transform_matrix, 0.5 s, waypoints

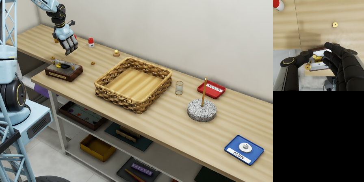R 711 235 953, 21 7 -98, -22 -97 -12, 34, tips 0 -30 176, 30 27 178, 0 27 178, -30 27 178. Base. Camera -546 -991 1887, 69 40 -60, 49 -87 -2
matrix: 0.953 -0.222 0.206 0.711 -0.241 -0.968 0.069 0.235 0.184 -0.116 -0.976 0.953; gripper: 0.034; thumb: 0.000 -0.030 0.176; index: 0.030 0.027 0.178; middle: 0.000 0.027 0.178; ring: -0.030 0.027 0.178
base: 0.000 0.000 0.000

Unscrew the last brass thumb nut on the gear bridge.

matrix: 0.623 -0.782 0.014 0.647 -0.782 -0.623 0.006 0.297 0.004 -0.015 -1.000 0.940; gripper: 0.033
